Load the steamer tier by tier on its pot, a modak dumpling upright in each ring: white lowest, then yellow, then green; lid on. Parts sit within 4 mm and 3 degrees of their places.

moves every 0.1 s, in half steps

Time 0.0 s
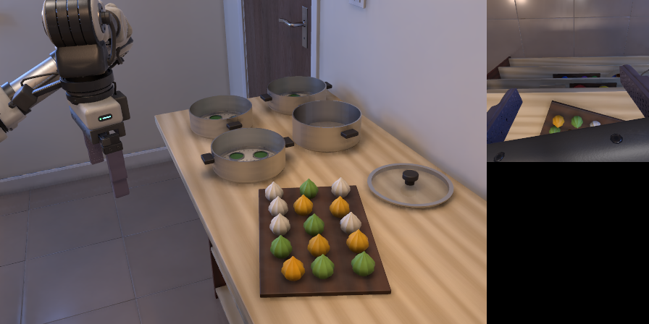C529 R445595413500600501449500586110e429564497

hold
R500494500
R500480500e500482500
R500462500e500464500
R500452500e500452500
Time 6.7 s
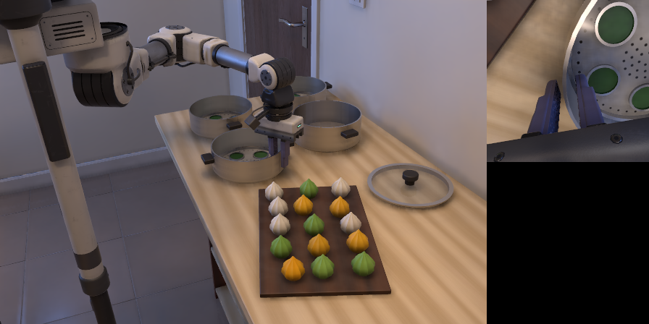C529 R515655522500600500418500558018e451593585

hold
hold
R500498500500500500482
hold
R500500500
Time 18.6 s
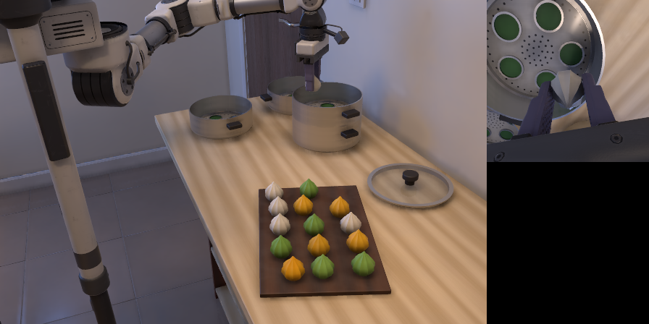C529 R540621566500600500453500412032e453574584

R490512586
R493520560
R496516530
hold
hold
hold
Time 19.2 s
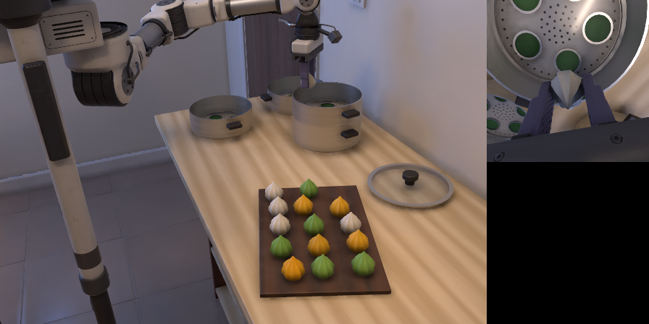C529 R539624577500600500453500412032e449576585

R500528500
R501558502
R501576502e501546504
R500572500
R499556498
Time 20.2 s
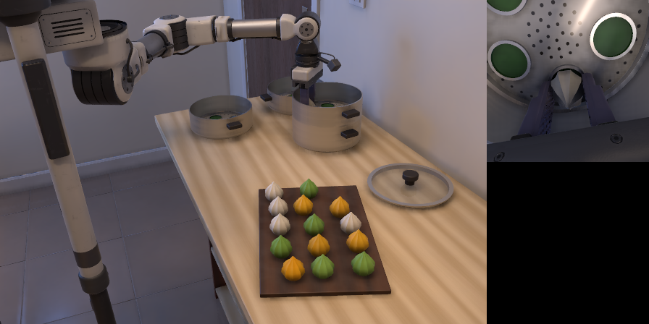C529 R539642577500600500453500412032e449586586

hold
hold
hold
hold
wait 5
R500478500
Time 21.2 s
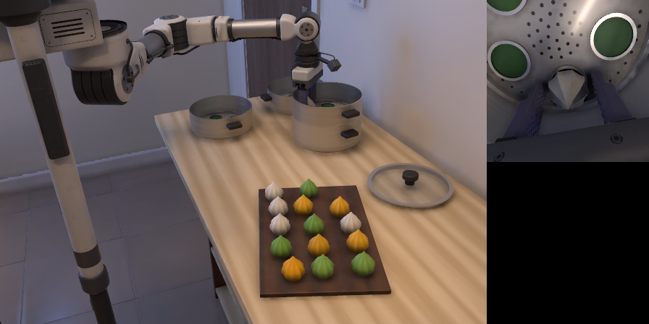C529 R539643577500600500453500412052e449586586

R500452500
R499422498
R497410488500502500500
R490424465500506500500
R480452437500508500500
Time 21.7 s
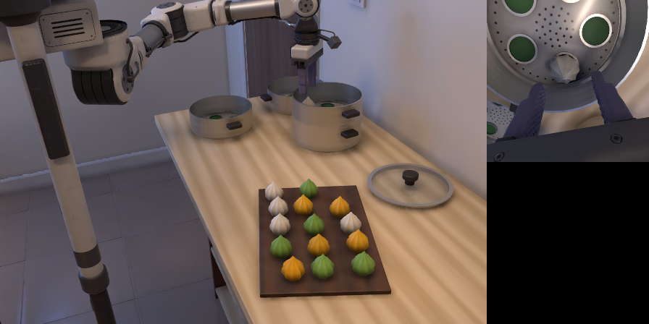C529 R538626574501600500451500413052e449577586

R470480413501510502500
R466492399501512502500
R464500392498512501500
R464502390498512501500
R464510392498512501500
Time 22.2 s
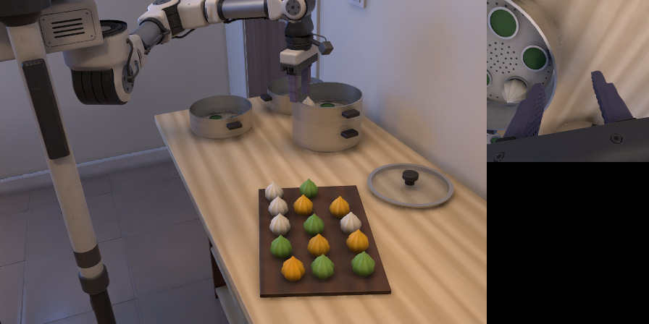C529 R531623552500600500444501417052e447575586

R465518394498512501500
R465530396498512501500
R466538397498514501500
R466542397498514501500e536522489
R466542397501512502500e547520484
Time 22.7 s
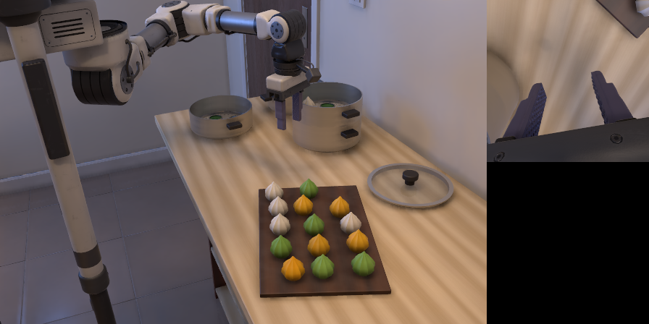C529 R521630524500600500434500425052e454578584

R466542399501512502500e555520480
R468540399500512500500
R466542399498512501500
R468544403498512501500
R473538422500510500500
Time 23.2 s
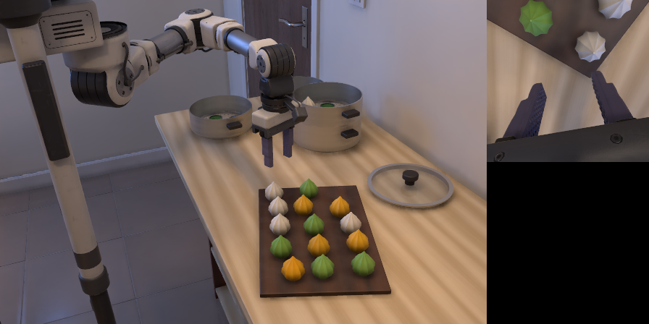C529 R513640501500600500427500431052e469582577

R481530443500508500500
R489516470
hold
R500500500
hold
hold
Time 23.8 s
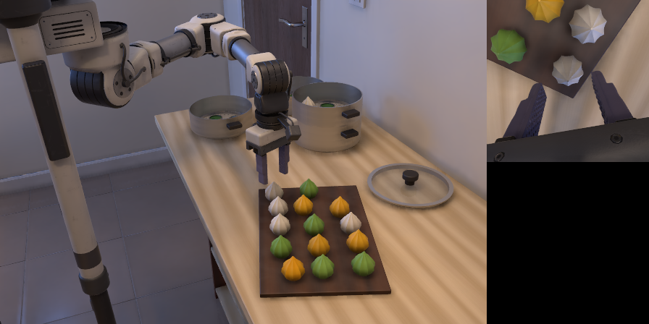C529 R510645491500600500424500435052e475584574

hold
hold
R501500502
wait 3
R500522500
R500544500
R498554501
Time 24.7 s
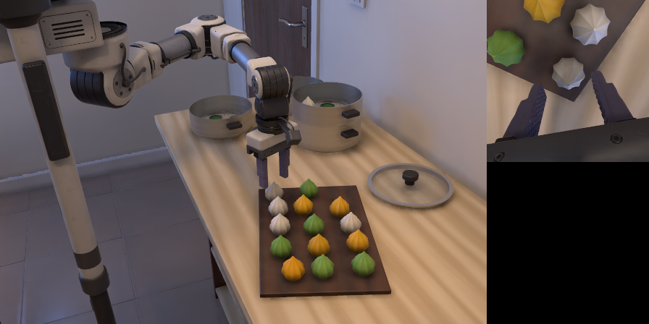C529 R510648491500600500424500435052e475586574

R500550500
R498538501
R500524500
R500512500
hold
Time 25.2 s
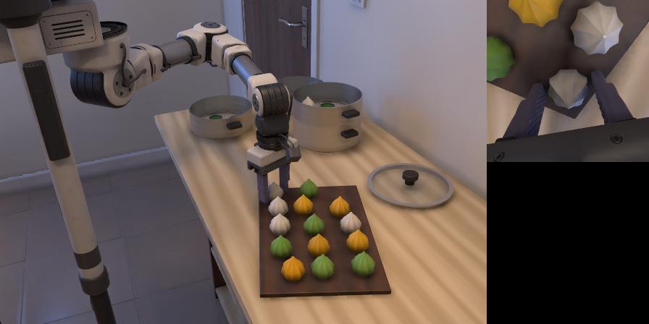C529 R510658491500600500424500435052e475589574

hold
R500498500500500500478
hold
hold
hold
hold
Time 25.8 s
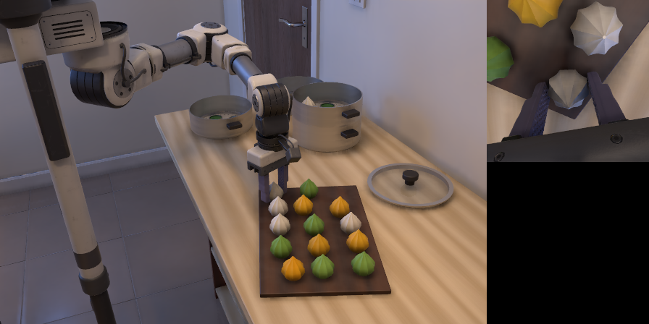C529 R510657491500600500424500435040e475589574

hold
hold
hold
hold
R501476502
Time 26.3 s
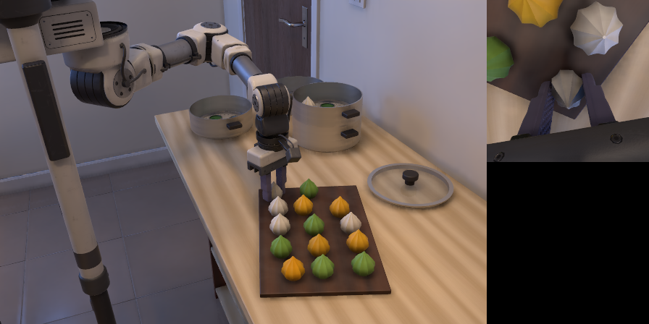C529 R510657491500600500424500435032e475589574

R504450505
R518430526500504500500
R535428548500508500500
R550434573500510500500e459478524
R560444583500510500500e461482522
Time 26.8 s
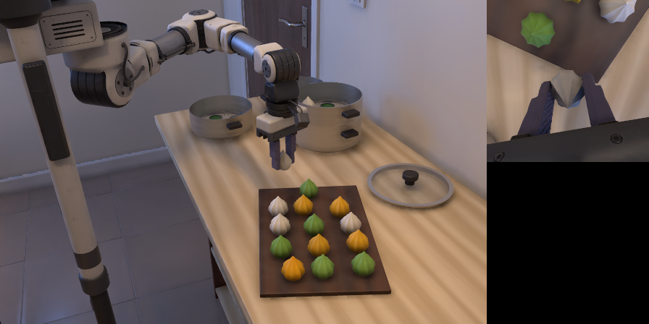C529 R517641502500600500421500439032e469582577

R564450590500510500500e464482519
R564450592500510500500e469480515
R562450592500510500500
R564450592502508499500
R564450592501508498500
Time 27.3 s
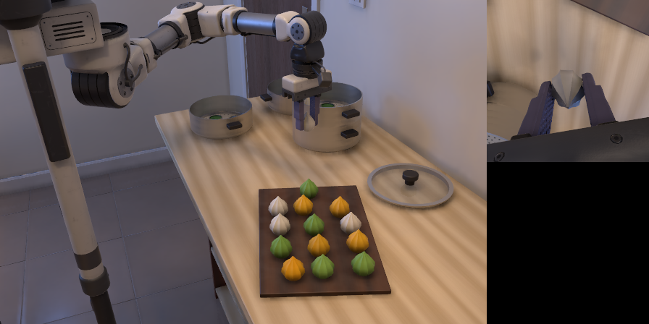C529 R534628525500600500416500445032e463577580

R564452592501510498500
R565462594500510500500
R567472595502510499500
R568486597502510499500
R565498596502510499500
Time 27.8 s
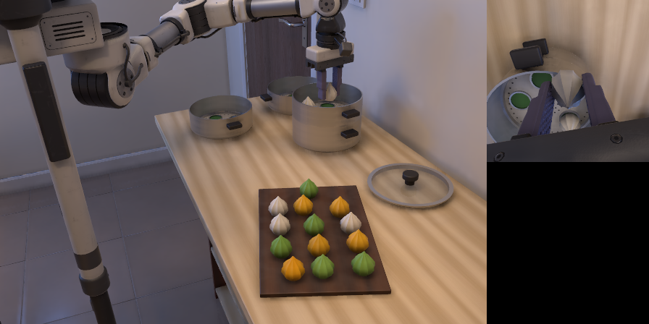C529 R550621548499600500412499453032e465574579

R554512578502508499500
R539522555501506498500
R520520527
hold
R502502499
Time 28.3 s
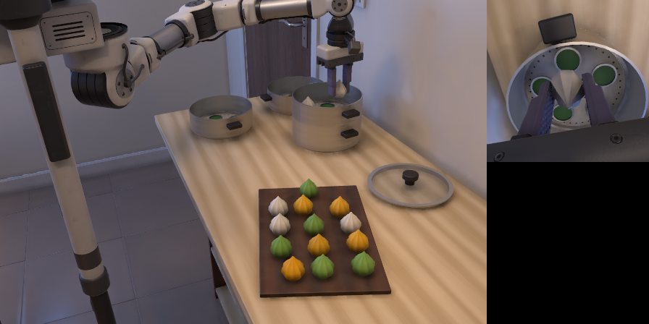C529 R557624558500600500410500456032e469576577

hold
R500500500
R500514500
R500542500
R500566500
R500574500
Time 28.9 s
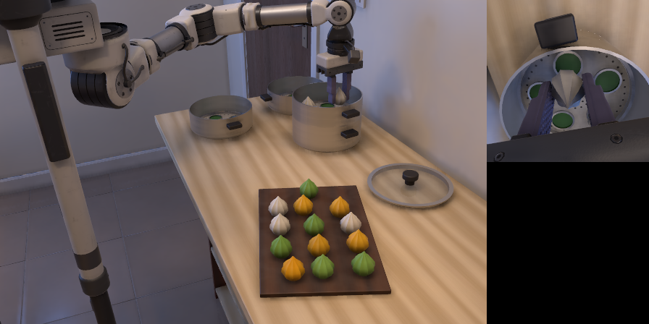C529 R557631558500600500410500456032e469579577

R500564500
R499548498
R500528500
R500516500
R500508500500500500520
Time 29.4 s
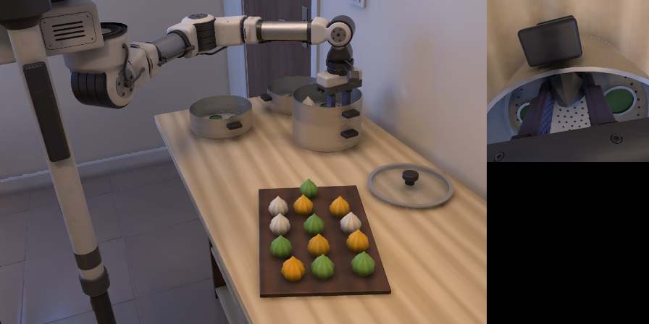C529 R557642558500600500410500456032e468585578

R500502500
hold
hold
hold
hold
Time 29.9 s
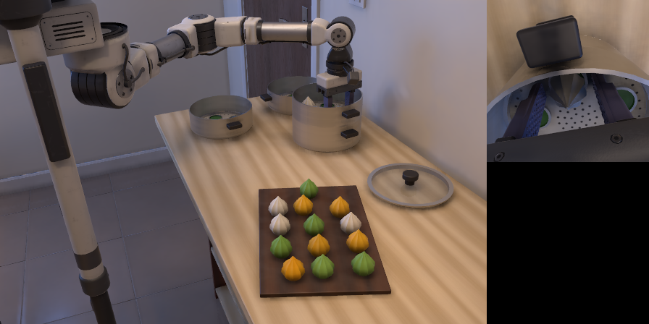C529 R557643558500600500410500456052e468585578

hold
hold
R500476500
R500450500
R499420496
R493410490500498500500
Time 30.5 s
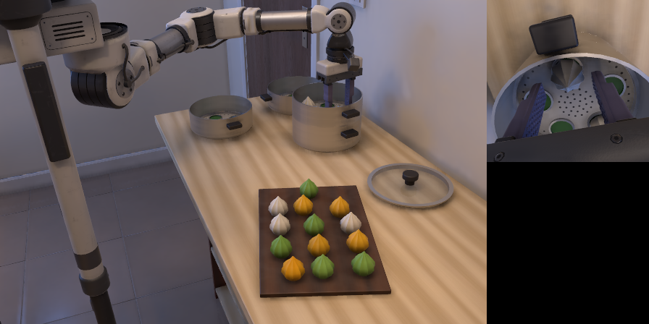C529 R557634558500600500410500456052e468580578

R482424466500496500500e498466499
R466454439501492502500e492482502
R454482415499492502500
R447496403498490501500
R443508398498490501500
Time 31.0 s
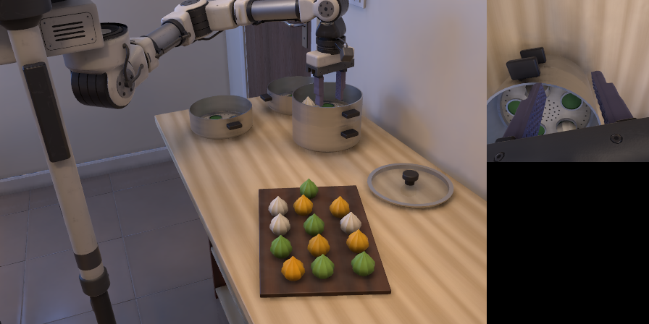C529 R547623540500600500414500450052e466575578

R445514397500490500500
R446524399500490500500
R446532399499488502500
R446534401499488502500
R446534401498490501500
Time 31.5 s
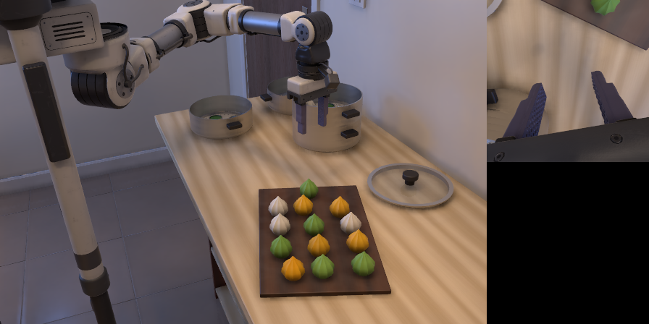C529 R533630515500600501419500442052e468576578

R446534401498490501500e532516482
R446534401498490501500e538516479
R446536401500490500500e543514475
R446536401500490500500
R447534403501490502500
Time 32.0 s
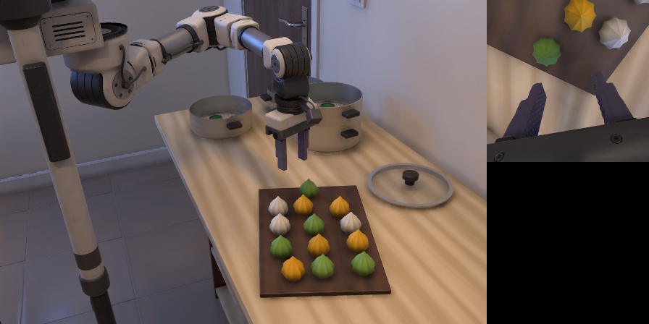C529 R519638490500600501424501435052e477579572

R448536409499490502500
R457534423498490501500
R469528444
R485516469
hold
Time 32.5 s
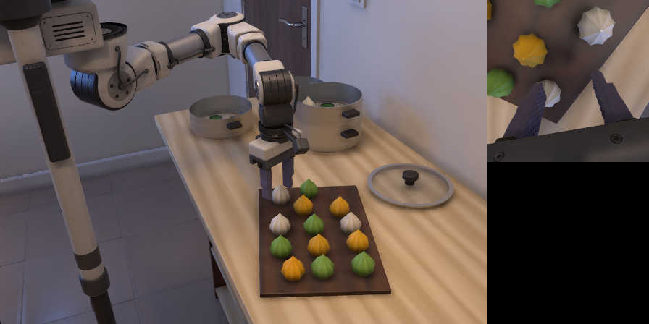C529 R511645476500600500428500431052e488581563

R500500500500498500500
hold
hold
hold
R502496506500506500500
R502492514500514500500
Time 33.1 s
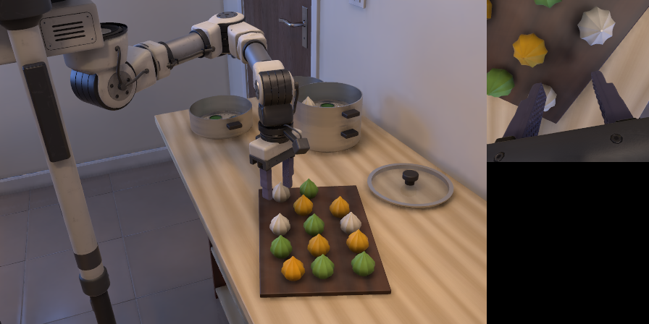C529 R511645476500600500427500431052e488581563

R505488526500524500500
R505486532500530500500
R507490538500532500500
R505498538500534500500
R505506540500534500500
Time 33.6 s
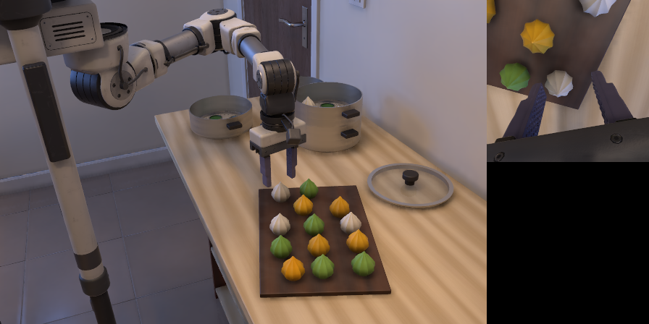C529 R513642484500600500413500451052e481580569

R504512536500534500500
R504512528500526500500
R504512520500520500500
hold
hold
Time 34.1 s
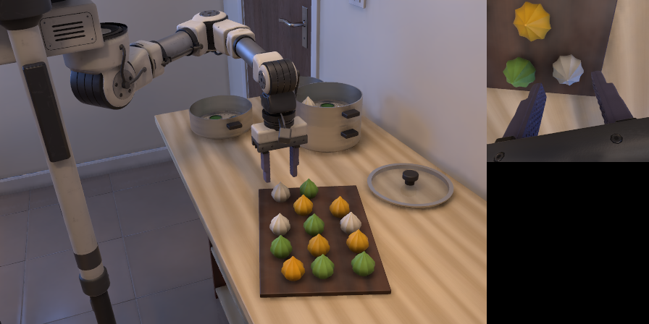C529 R514645490500600500405500470052e476582573

R500500500
hold
hold
R500522500
R500542500e502530501
R500554500
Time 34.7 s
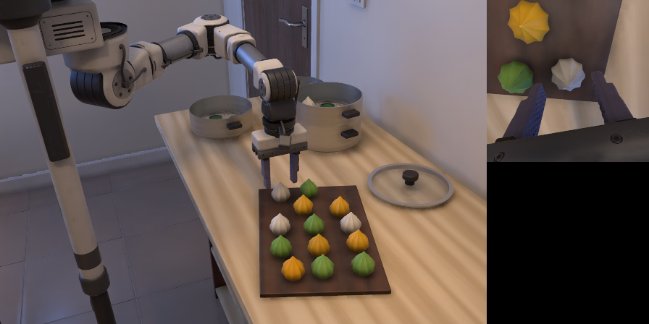C529 R514649490500600500405500470052e477584573

R500550500
R498538501
R500524500
R500512500
hold
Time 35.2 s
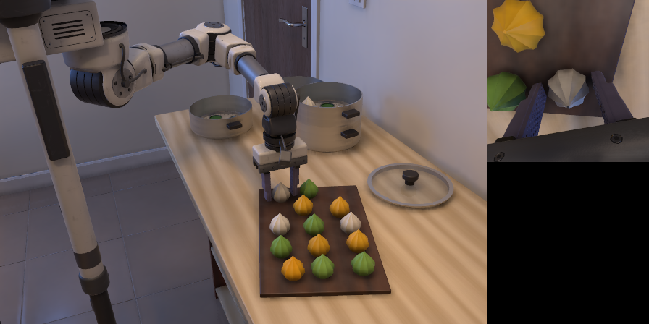C529 R514658490500600500405500470052e477589572

hold
R500498500500500500478
hold
hold
hold
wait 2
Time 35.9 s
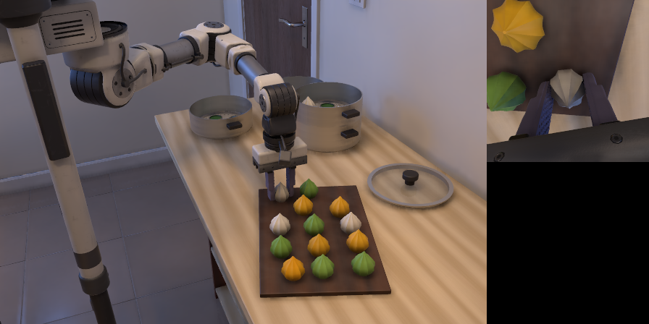C529 R514657490500600500405500470034e477589572

hold
hold
R501478502
R502452506500502500500
R512432526500506500500
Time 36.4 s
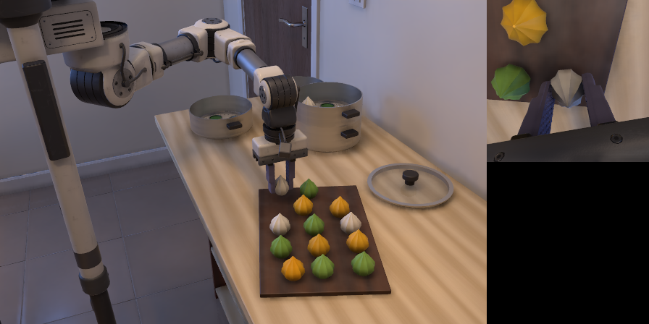C529 R514651491500600500404500471032e476587573

R521426550500510500500
R533430576500512500500
R538440589500514500500
R541448596500514500500
R541450598500514500500
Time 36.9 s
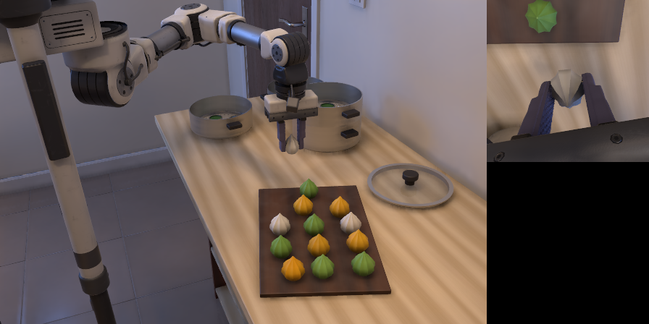C529 R522636511500600500402500482032e465578579

R541450598500514500500e458488519
R541450598502516499500e465488514
R541450598502516499500e474490510
R543452598502514499500e483486505
R544462602500514500500e487490504
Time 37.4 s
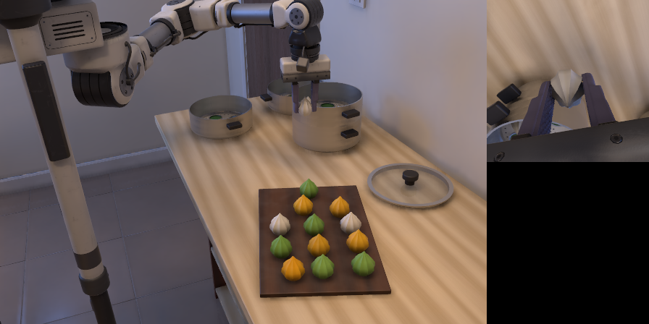C529 R533623536500600500400500494032e457575583

R545474606500514500500
R544486608502514499500
R544496608502514499500
R546500607502516499500
R546502607501516498500
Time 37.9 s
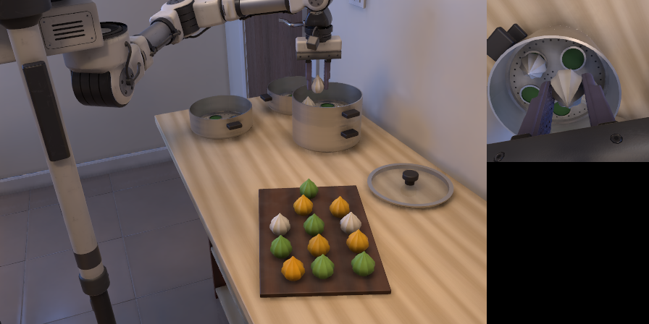C529 R544621563499600499400499507032e457575583

R546502607501514498500
R545504606502512499500
R537514583502512499500
R525522557502510499500
R513520530
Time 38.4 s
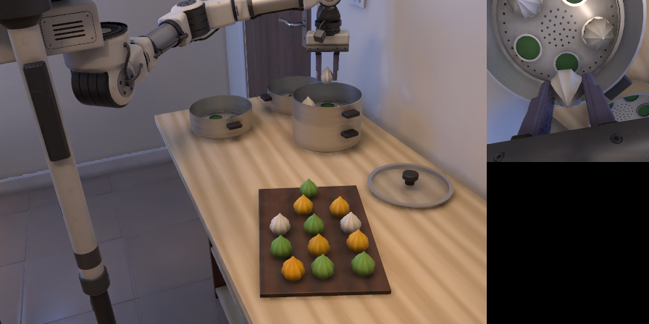C529 R553624583499600499401500517032e463576580

hold
hold
hold
hold
R502528499
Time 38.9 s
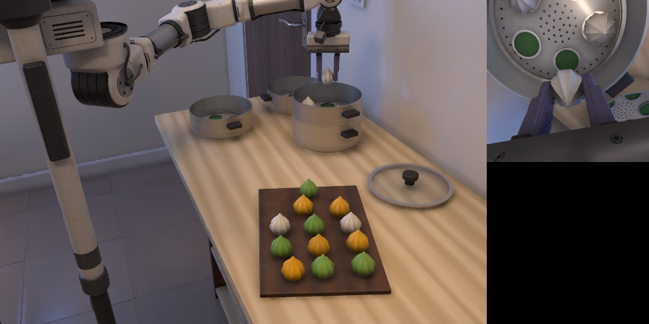C529 R553624584500600500402500517032e464577580

R502556499
R502576499
R501570502
R500556500
R500538500
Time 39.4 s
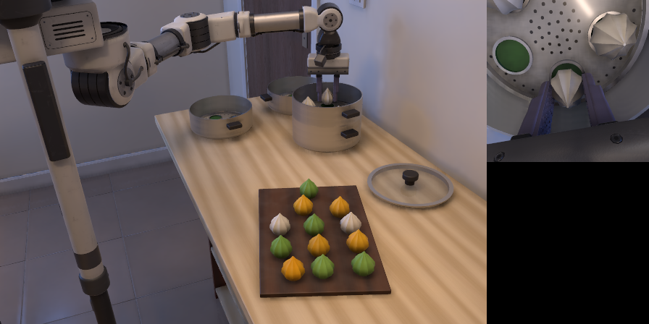C529 R553640584500600500401500517032e463584580

R500520500
R501510502500500500520
R500504500
R500502500
hold
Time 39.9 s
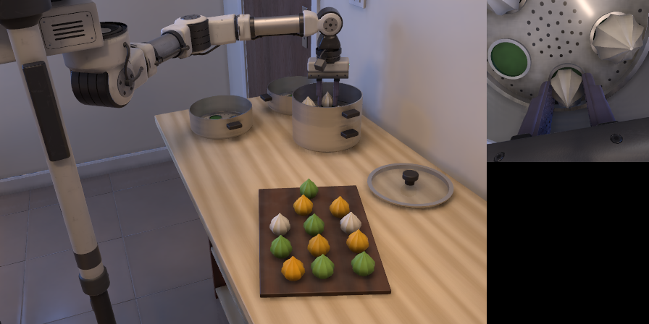C529 R554642584500600500402500517032e463585580

hold
hold
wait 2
R500474500
R499446498
R500416494
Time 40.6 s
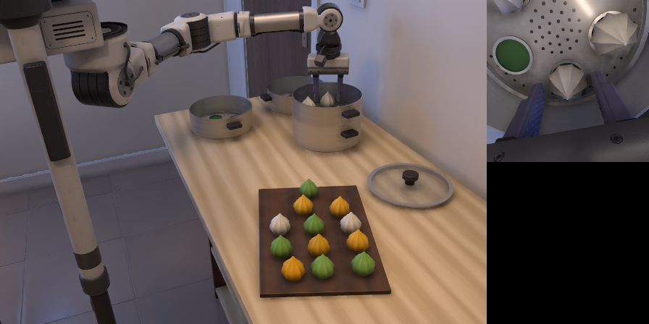C529 R553638584500600500401500517052e463583580

R499408482500502500500
R499426452
R497458418500504500500
R495486391500506500500
R494496381500506500500
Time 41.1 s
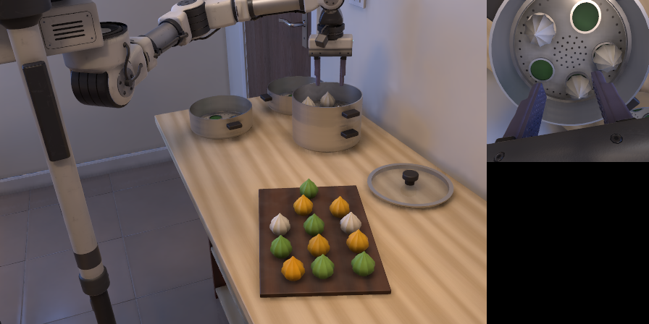C529 R553623570500600500402500520052e464575580

R495500376500506500500e519508492
R495502376498506501500e524508489
R495504376498506501500
R494508379498506501500
R494514379500506500500
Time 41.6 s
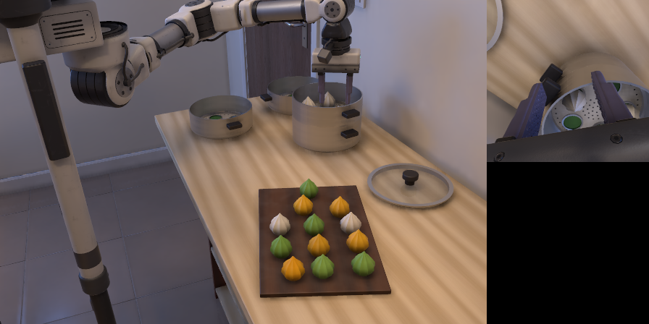C529 R551623542500600500403500524052e470576576

R494524379498506501500
R494530379498506501500
R494532381
R494532381500506500500
R494532381500506500500
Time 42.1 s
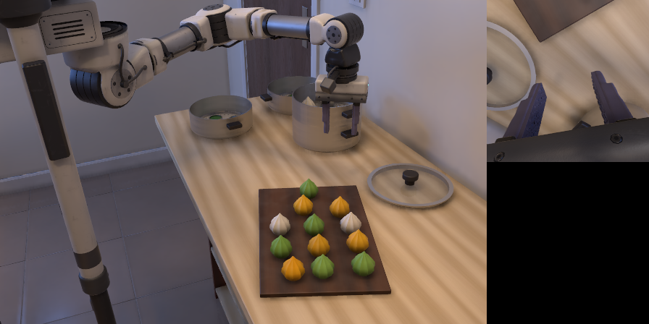C529 R550630512500600500404500528052e482578568

R494530381500506500500
R494530381498506501500
R494532381498506501500
R495532383500506500500e557522431
R495532383500506500500
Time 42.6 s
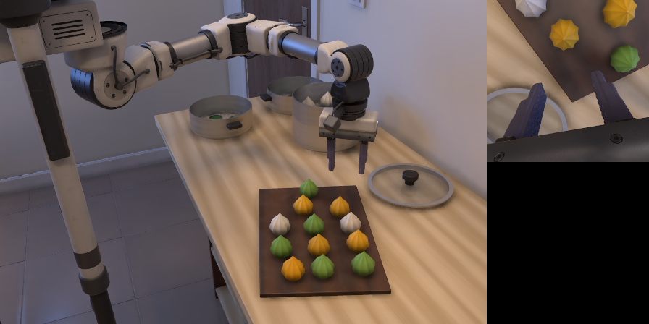C529 R548638479500600500406500534052e497581553

R494532387500506500500
R495530406
R496524430
R500514463
R500506485498502501500
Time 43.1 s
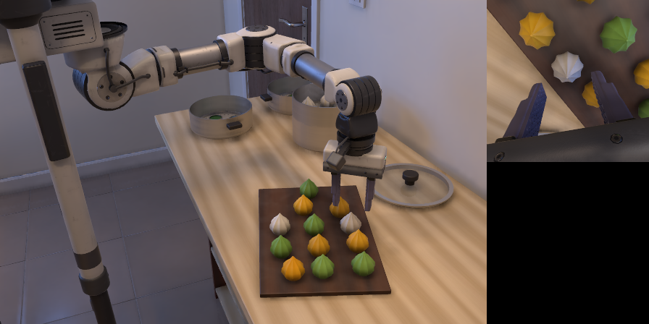C529 R547645458500600501407500537052e506585538

R499500498
hold
hold
R500522500
R499542502
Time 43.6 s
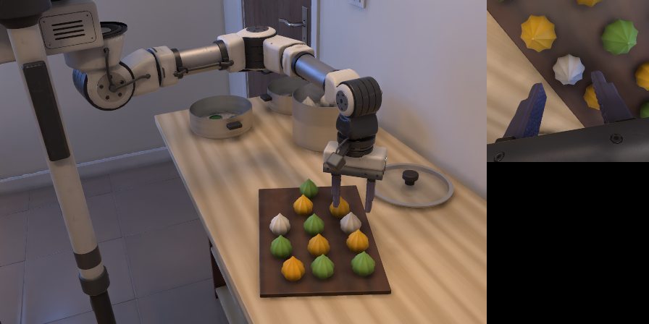C529 R547646458500600500407500537052e506585538

R499554502
R499550502
R498538501
R500526500
R500512500
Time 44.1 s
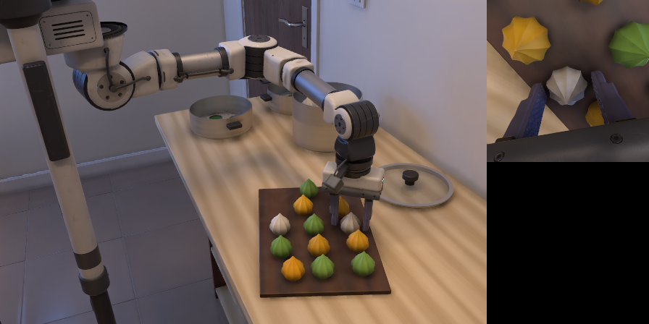C529 R547656458499600500407500537052e505591538

hold
hold
R500500500499500498478
hold
R500500500
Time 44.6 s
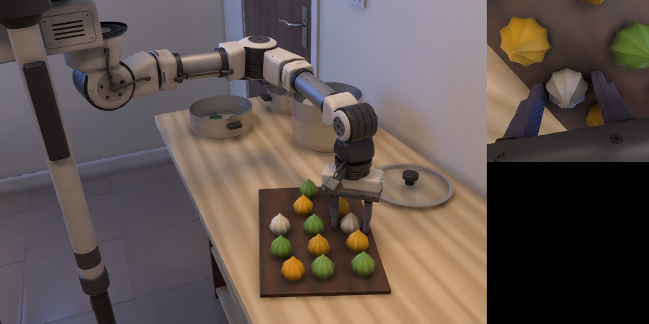C529 R547658458500600499407500537052e505591539

hold
hold
hold
hold
hold
hold
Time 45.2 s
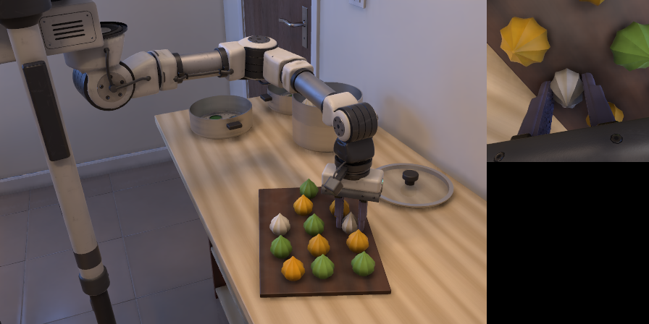C529 R547657458500600499407500537032e505591539

R500476500
R501450502
R499422519500504500500
R497414540501508502500
R496424572500510500500
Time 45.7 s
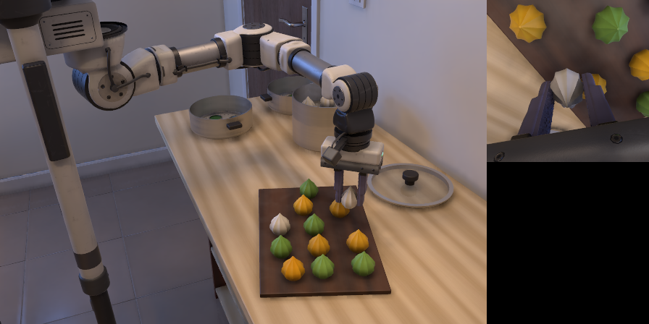C529 R547644462500600500408500540032e504584542

R493446596500512500500
R493464612500512500500e444490581
R494468616501514502500
R494470616501514502500
R492470617502512499500
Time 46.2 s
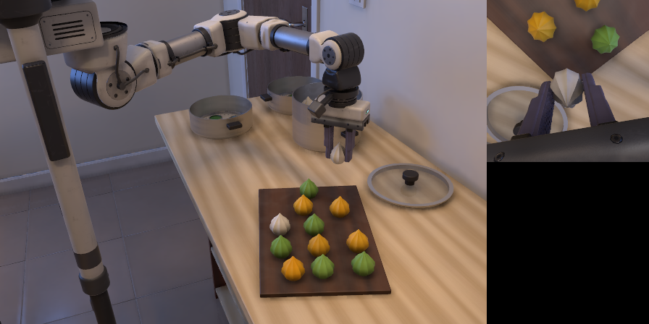C529 R545633491500600500414500551032e490580560

R492470615502512499500
R492470615500512500500
R494470614501514502500
R494470616500512500500
R494470614502512499500
